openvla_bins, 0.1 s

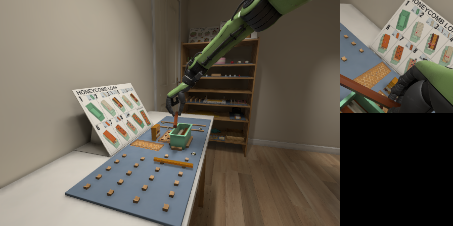R 30 0 731, 6 97 22, -99 3 14, 9, tips 15 35 125, 24 58 126, 6 59 125, -10 43 56. Base. Camera 330, -1 -97 -25

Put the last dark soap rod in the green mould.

128 128 128 128 128 128 0 128 128 128 128 128 128 128 128 128 128 128 128 128 128 123
